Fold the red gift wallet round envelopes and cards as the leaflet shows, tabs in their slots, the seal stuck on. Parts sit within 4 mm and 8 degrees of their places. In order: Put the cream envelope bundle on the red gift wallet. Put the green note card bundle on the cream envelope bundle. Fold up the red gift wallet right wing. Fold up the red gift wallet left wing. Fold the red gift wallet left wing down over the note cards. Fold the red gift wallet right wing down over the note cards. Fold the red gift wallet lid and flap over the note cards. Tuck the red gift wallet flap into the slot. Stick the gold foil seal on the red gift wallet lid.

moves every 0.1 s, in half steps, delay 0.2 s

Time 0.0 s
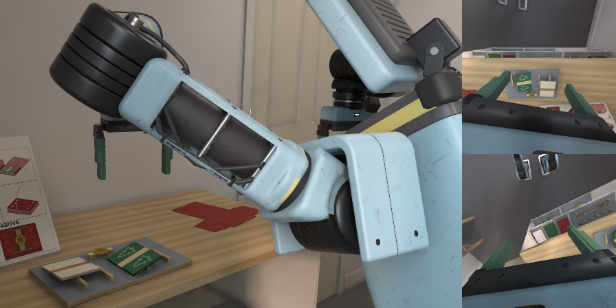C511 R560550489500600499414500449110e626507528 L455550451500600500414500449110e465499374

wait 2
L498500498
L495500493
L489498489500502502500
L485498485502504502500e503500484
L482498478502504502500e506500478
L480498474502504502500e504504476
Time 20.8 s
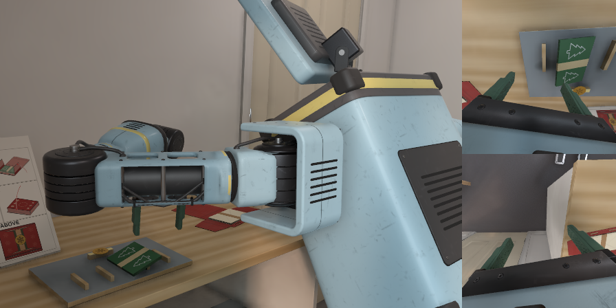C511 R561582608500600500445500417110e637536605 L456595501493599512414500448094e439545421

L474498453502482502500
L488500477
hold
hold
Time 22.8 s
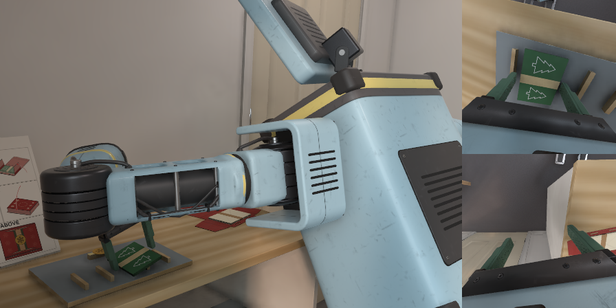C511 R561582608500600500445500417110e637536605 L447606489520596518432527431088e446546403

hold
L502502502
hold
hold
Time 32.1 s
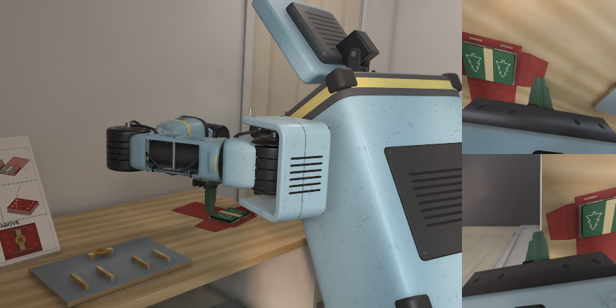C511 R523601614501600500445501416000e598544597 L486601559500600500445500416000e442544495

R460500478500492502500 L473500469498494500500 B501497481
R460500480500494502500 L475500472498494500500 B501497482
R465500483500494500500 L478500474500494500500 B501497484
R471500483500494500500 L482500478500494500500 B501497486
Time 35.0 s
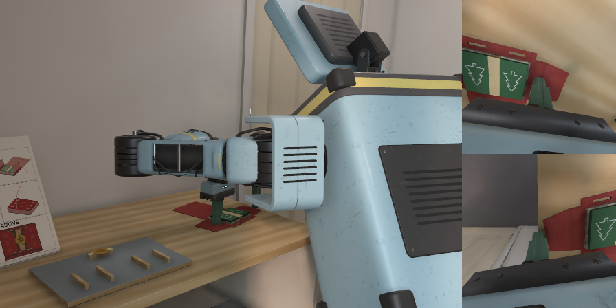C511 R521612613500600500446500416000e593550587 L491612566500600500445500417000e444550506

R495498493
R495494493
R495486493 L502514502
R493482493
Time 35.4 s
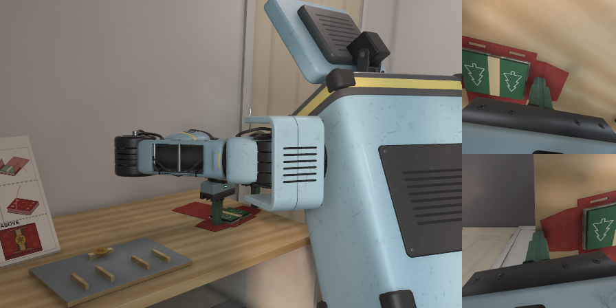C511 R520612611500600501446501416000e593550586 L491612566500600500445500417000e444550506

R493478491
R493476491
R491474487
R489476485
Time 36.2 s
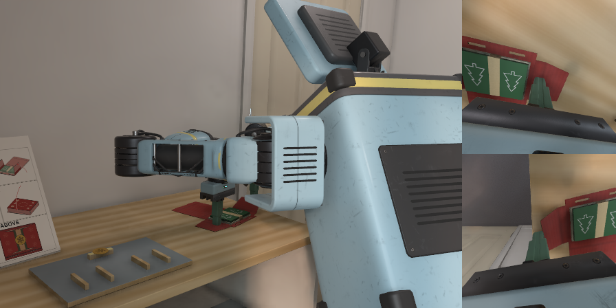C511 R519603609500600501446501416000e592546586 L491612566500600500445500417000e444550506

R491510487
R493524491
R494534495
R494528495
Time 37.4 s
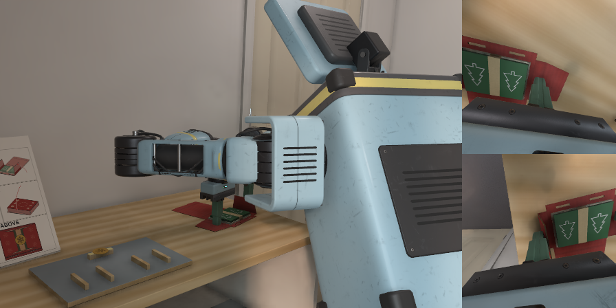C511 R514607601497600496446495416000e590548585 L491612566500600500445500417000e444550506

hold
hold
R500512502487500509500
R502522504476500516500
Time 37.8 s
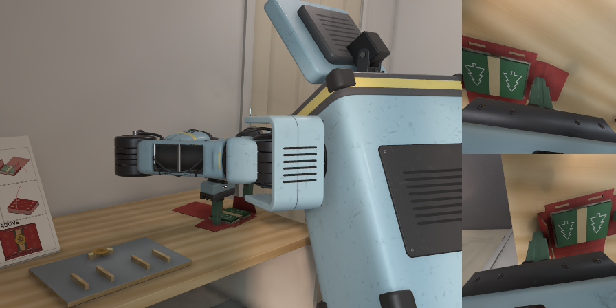C511 R513607601497600495446495416000e590549584 L491612566500600500445500417000e444550506

R503526508483500510500
R501522506496500502500
R498512500
R498504498500500500500
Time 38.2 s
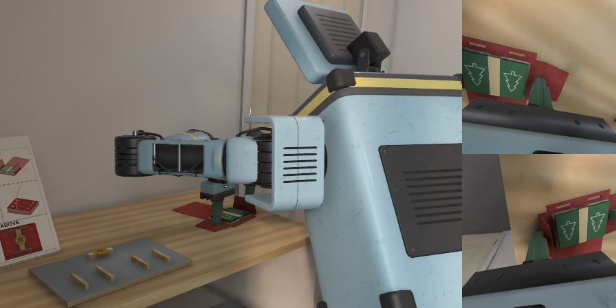C511 R514610602490598485447482417000e593552586 L491612566500600500445500417000e444550506

R496498498496500502500
R496494496492500503500
R495490491489500507500
R493490489485500511500
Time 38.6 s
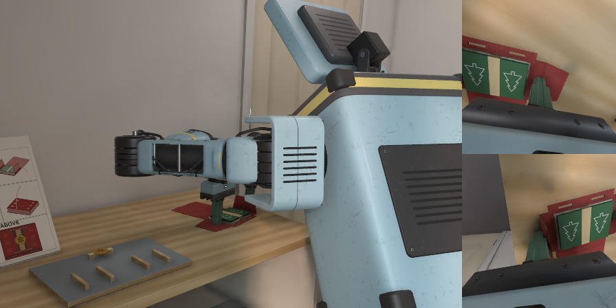C511 R514611602490598485447482417000e592553586 L491612566500600500445500417000e444550506

R491492487485498511500
R491496487487498509500
R491498487487500507500
R491500485489500505500
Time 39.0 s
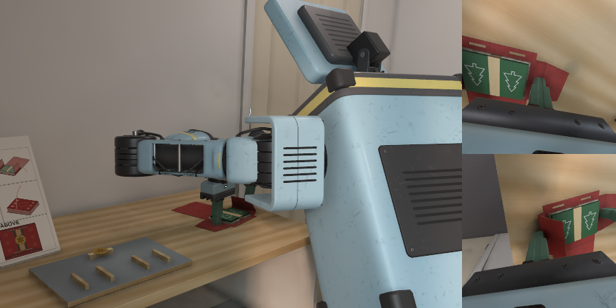C511 R513609600484596476448471419000e594554587 L491612566500600500445500417000e444550506

R489504485492500503500
R491504489
R500494502
R509478515500500500530
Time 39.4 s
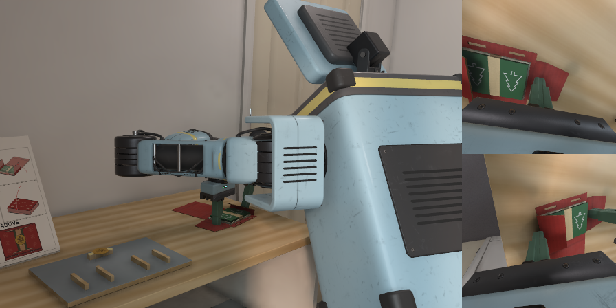C511 R511608598480593470450464422000e594555587 L491612566500600500445500417000e444550506

R512458519507500495500
R510448519515500489540
R505452513521500486540
R501462506525500488536
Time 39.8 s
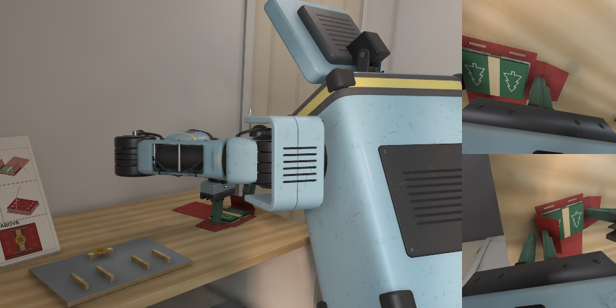C511 R513603599481594471449465421022e595552587 L491612566500600500445500417000e444550506

R488474497532502497500
R479486492537504509500
R477506486535502511500
R483528484530502507500
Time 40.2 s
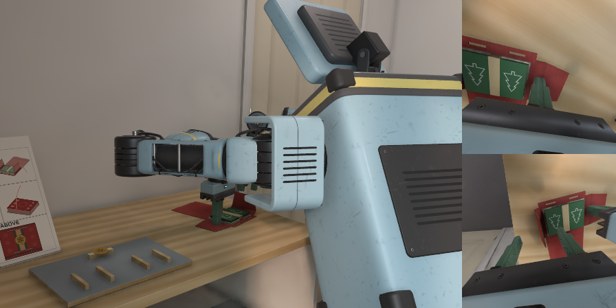C511 R512594600487599490447485417072e594544587 L491612566500600500445500417000e444550506

R489554491518502502500
R496572500
R500568502
R500550502
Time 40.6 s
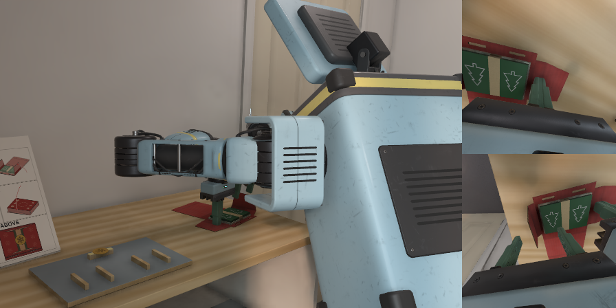C511 R509599597482598512446500416072e596544588 L491612566500600500445500417000e444550506

R500528502
R500518502
hold
hold
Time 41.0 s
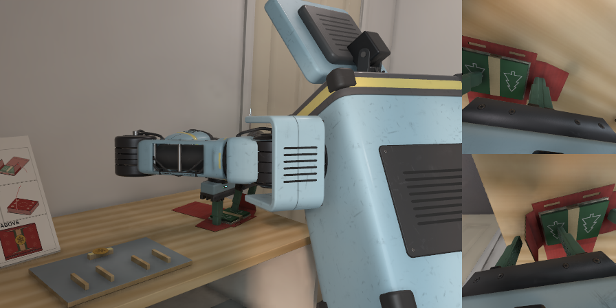C511 R509608597482598511446499416072e596549588 L491612566500600500445500417000e444550506

hold
L498498496
L491482487
L477474468
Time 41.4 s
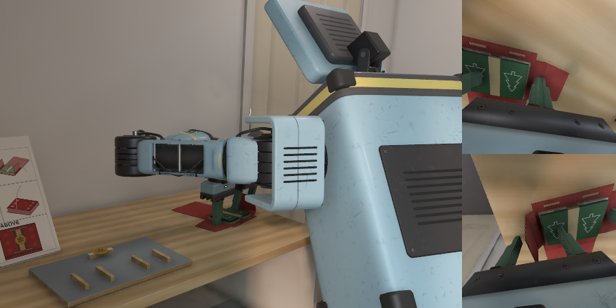C511 R509608597481598510446498416072e596549588 L491612566500600500445500417000e444550506

L463480448500498500500e477480440
L461498442
L468510451
L481520472
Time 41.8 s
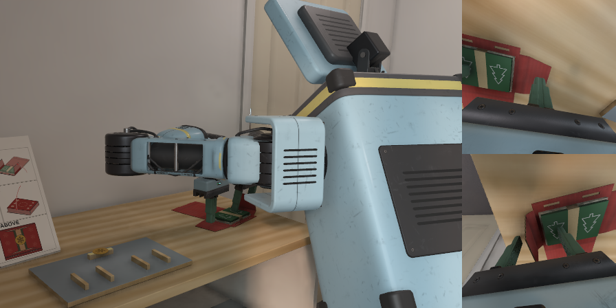C511 R509608597481598510446498416072e596549588 L485608558500600500445500416000e441548498

L491524491
L498520502
L501512506
L503504508
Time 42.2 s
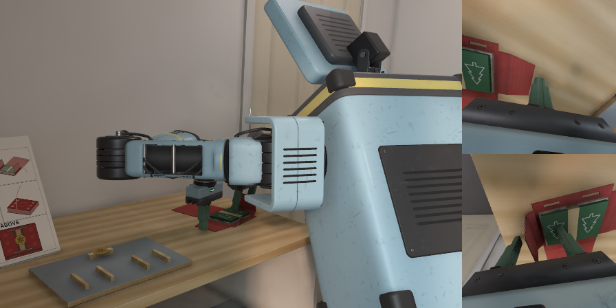C511 R509608597481598510446498416072e596549588 L482612552500600500445500416000e439548489

L505502511
L505500509
L503494506
L503488506
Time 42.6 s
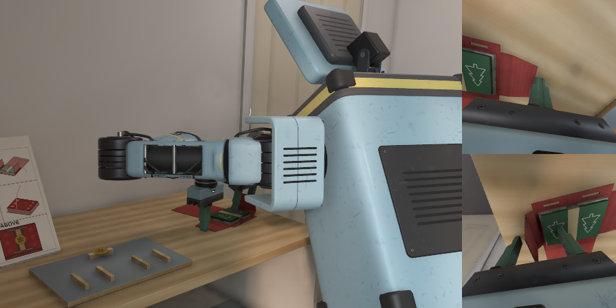C511 R509608597481598510446498416072e596549588 L483612554500600500446499416000e439549491

L503482506
L503478508
L505476509
L505474511
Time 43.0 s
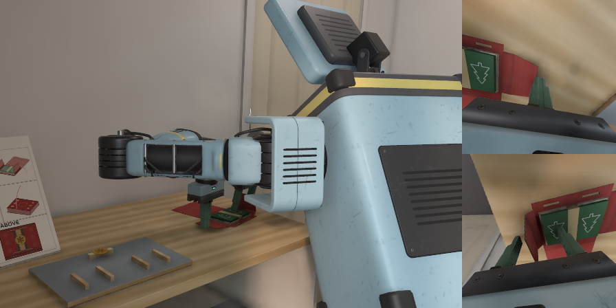C511 R509608597481598510446498416072e596549588 L483610554500600499446499416000e439548492

L507474513
L509478515
L510480517
L512486519
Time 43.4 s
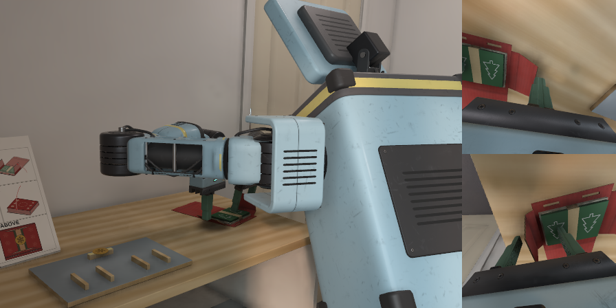C511 R509608597481598510446498416072e596549588 L484604556500600500446499416000e440547493

L512494519
L509510515
L505524511
L503532508
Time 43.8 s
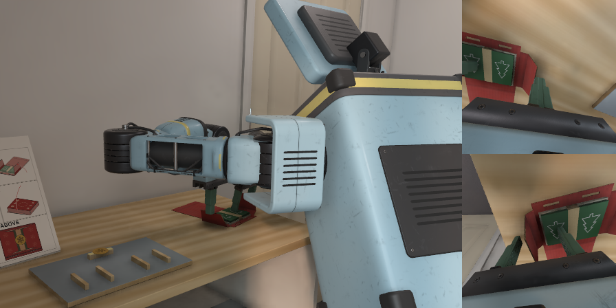C511 R509608597481598510446498416072e596549588 L486602559500600500445500416000e441546497

L503530508
L507518513e503500510
L508506517
L510502519504500496500
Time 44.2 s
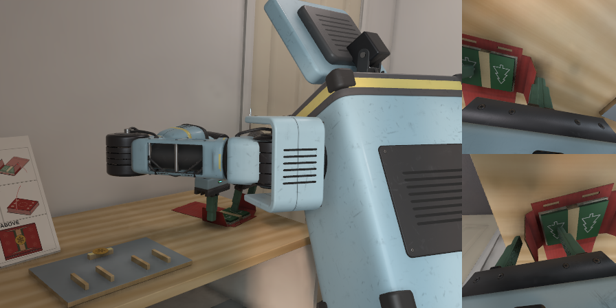C511 R509608597481598510446498416072e596549588 L487607560500600500445500416000e441548499

L508506517511500493500
L503514508521500488500
L500520502526502484500
L496526500517502490500
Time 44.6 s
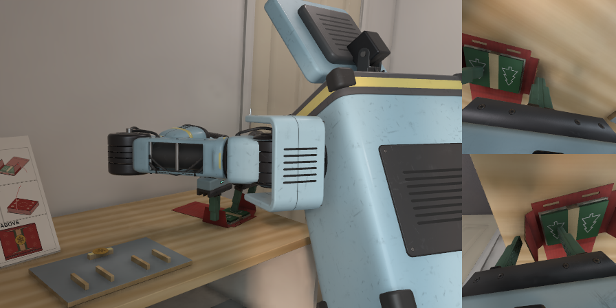C511 R509608597481598510446498416072e596549588 L489608563503600505446506416000e442548500

L498530500504500496500
L498528502
L500508504
L500496504502500498500
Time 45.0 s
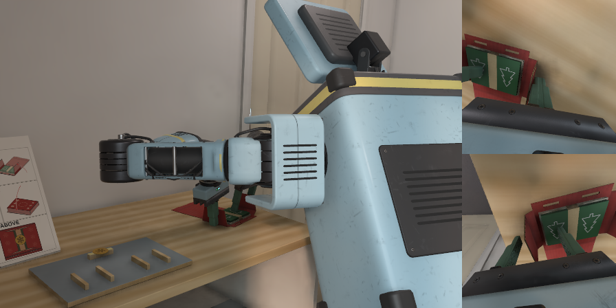C511 R509608597481598510446498416072e596549588 L489612563510598515446518418000e440551492

L501492506506500497500
L503490508511500493500
L505490509515500491500
L505490511515500491500
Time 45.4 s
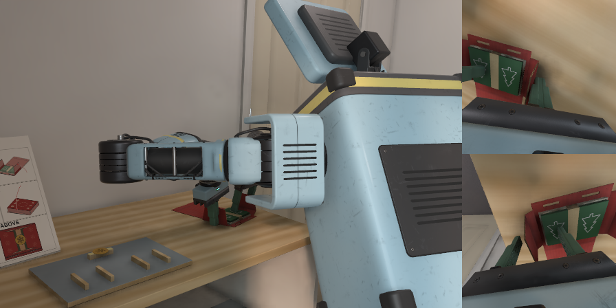C511 R509608597481598510446498416072e596549588 L490611564512598518446521418000e439551492

L507492513513500491500
L509494515511500493500
L509498515509500495500
L509502515507500495500
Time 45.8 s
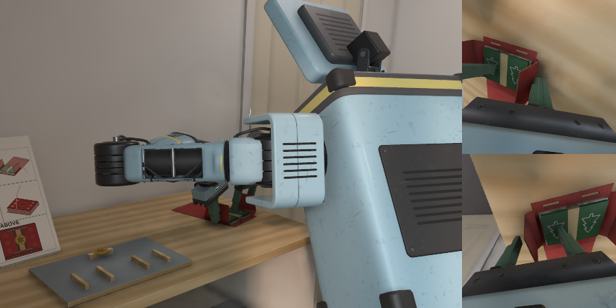C511 R509608597481598510446498416072e596549588 L491609565517595527448532421000e439551487

L507504513504500496500
L500498502504500496500
L493488489504500496500
L489474485502500498500
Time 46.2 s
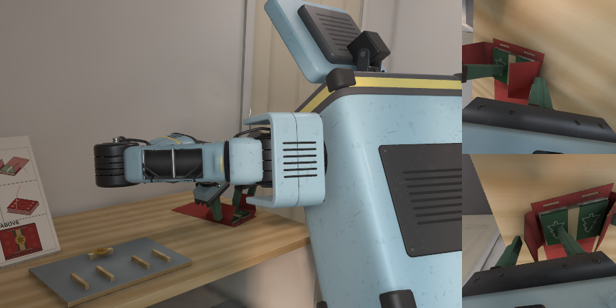C511 R509608597481598510446498416072e596549588 L492608568520593532449538423000e439552487

L489466487496500502500
L493478491
hold
hold
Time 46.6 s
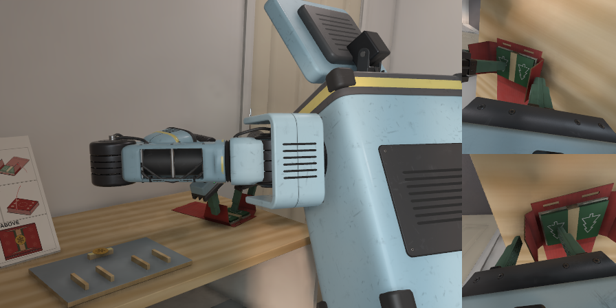C511 R509608597481598510446498416072e596549588 L490602565521593532449538422000e438550483

hold
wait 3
L498502504
hold
hold
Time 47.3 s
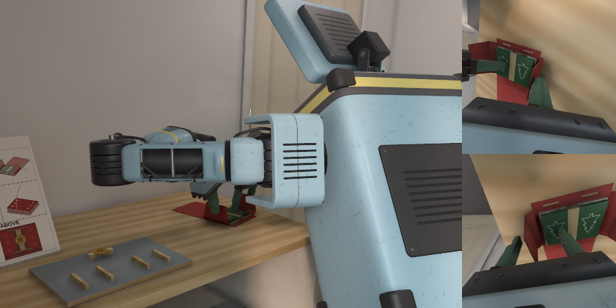C511 R509608597481598510446498416072e596549588 L490602564521593532449538422000e438549482

hold
L489496505
L483490510
L494490524502500498500
L511496537506500497500e504498526
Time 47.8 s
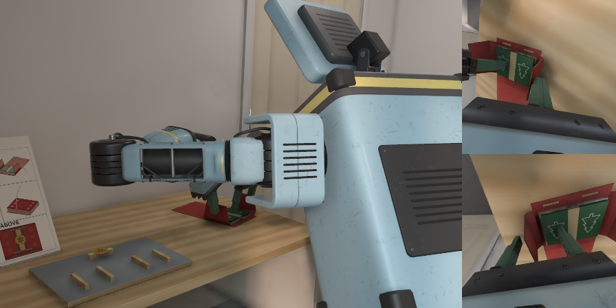C511 R509608597481598510446498416072e596549588 L489602565521593531450538422000e438549482

L520508542511500495500e504500526
L522516540511500493500e504510522
L519518534511500491500
L516518528511500493500
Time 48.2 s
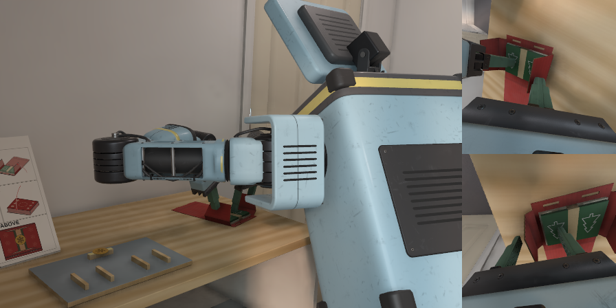C511 R509608597481598510446498416072e596549588 L491601572523591535450542424000e438549487

L510518519508500497500
L507516513
L503516506
R502514502 L502514504
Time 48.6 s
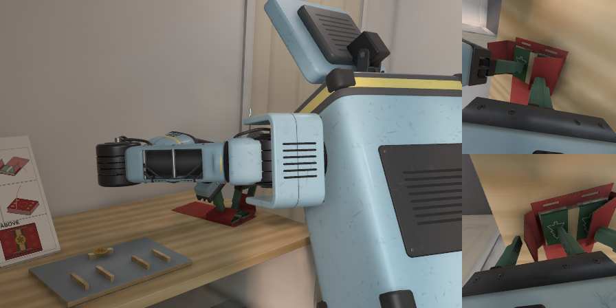C511 R508608597481598510446498416072e596549588 L494605577527587542452550427000e439552489

R504498500508498503500 L500516502
R506482501511494513490 L500516500
R506470499515490532500 L498516500498500500500
R507462495520484548482
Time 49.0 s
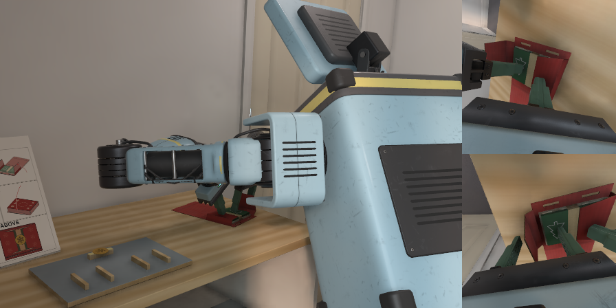C511 R509608597480597512446499416072e597549589 L495607578527586543453550428000e439553490

R509462493518482564500
R511462493511480573500
R511472495507484555500
R506488499502494524500
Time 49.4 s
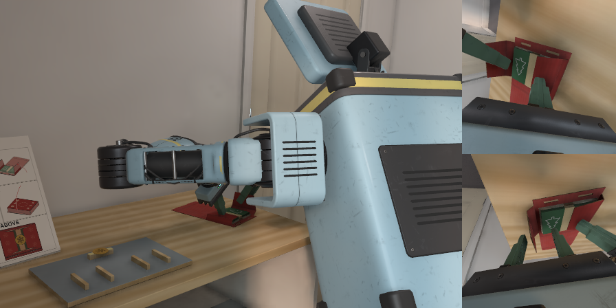C511 R510601596447583520456493410050e616550597 L495607579528586543453551428000e439553490

hold
hold
R498502502500500500500
hold
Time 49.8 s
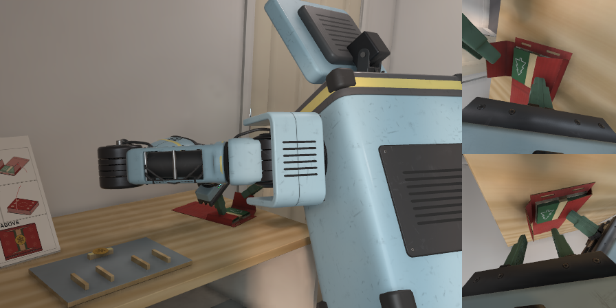C511 R512597595427566518465486407050e628556598 L495607579528586543453551428000e439554490

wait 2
R500500502
R496502500
R487508491500502500500
R476512480
R473506471498502500500
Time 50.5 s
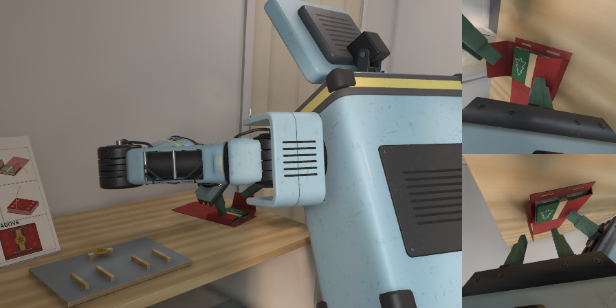C511 R511597595427566518465486408050e628556598 L495607579528586543453551428000e439554490

R475504468496500502500
R477508466496500502500
R479516470496500502500
R480522474
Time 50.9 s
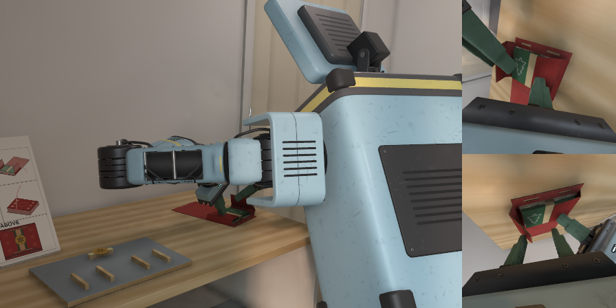C511 R506598588427566517464484408050e622559597 L495607579528586543453551428000e439554490

R486526481
R491524487
R495520491
R494518495
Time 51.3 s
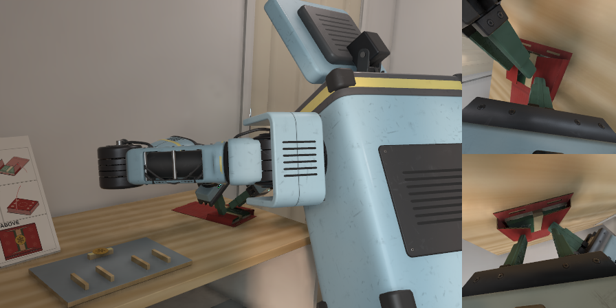C511 R503603583426566516464483408050e618562595 L495607579528586543453551428000e439554490

R496516500
R498516502 L496508496
R498518502 L496504496
L496502496
